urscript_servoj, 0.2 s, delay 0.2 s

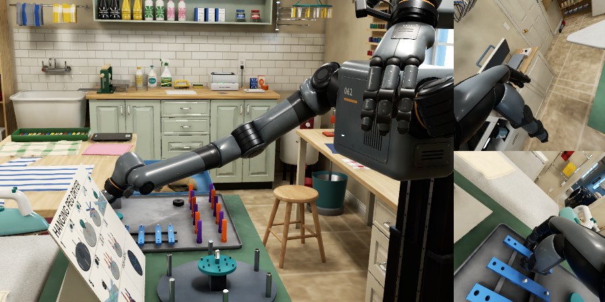R joints 38 35 -34 57 29 -46 34, 728 -358 22, 2 -1 -100, 98 -18 2, 19, tips 17 29 123, 25 64 125, 6 65 125, -13 41 67. L joints 69 147 -37 144 108 -79 71, 361 397 480, -1 0 -100, -73 -69 0, 96, tips 17 13 122, 29 -106 123, 6 -107 125, -18 -107 121. Torso joints 801. Base. Camera 808 1005 605, -32 -92 -24, -95 32 2
servoj([0.6601, 0.6180, -0.5997, 0.9887, 0.5061, -0.8027, 0.6014]) # right
rq_move(204) # right
set_thumb([0.017, 0.029, 0.123]) # right
set_index([0.025, 0.064, 0.125]) # right
set_middle([0.006, 0.065, 0.125]) # right
set_ring([-0.013, 0.041, 0.067]) # right
servoj([1.2082, 2.5593, -0.6525, 2.5104, 1.8919, -1.3813, 1.2436]) # left
rq_move(0) # left
set_thumb([0.017, 0.013, 0.122]) # left
set_index([0.029, -0.106, 0.123]) # left
set_middle([0.006, -0.107, 0.125]) # left
set_ring([-0.018, -0.107, 0.121]) # left
set_torso([0.801])
set_base([0.000, 0.000, 0.0000])

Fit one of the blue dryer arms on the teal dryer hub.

servoj([0.6616, 0.6173, -0.5998, 0.9861, 0.5084, -0.8023, 0.5996]) # right
rq_move(255) # right
set_thumb([0.017, 0.031, 0.124]) # right
set_index([0.024, 0.057, 0.125]) # right
set_middle([0.006, 0.058, 0.124]) # right
servoj([1.2065, 2.5570, -0.6514, 2.5095, 1.8907, -1.3815, 1.2452]) # left
set_base([0.000, 0.000, 0.0001])
